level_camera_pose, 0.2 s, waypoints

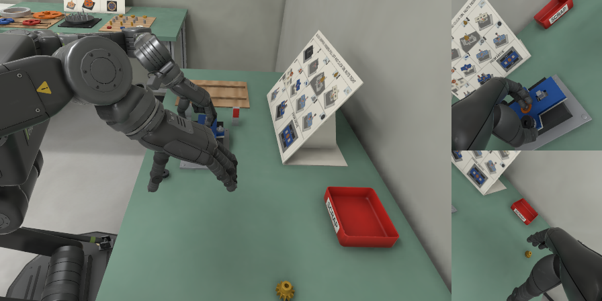R -43 332 342, 0 100 0, 97 0 24, 96, tips 15 -12 123, 21 106 124, 4 106 125, -13 107 122, -28 104 102. L -64 467 703, 0 100 0, -100 0 0, 42, tips 11 -15 124, 24 -72 125, 7 -72 125, -10 -40 66, -21 -39 60. Base. Camera 557, 3 62 79, 100 -4 0
R489583335500600500597500524096t500500500i500500500m500500500r500500500l500500500 L484617426500600500400500500042t500500500i500500500m500500500r500500500l500500500 B500500500

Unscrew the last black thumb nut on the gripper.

L478617424501600500400501500035t505493500
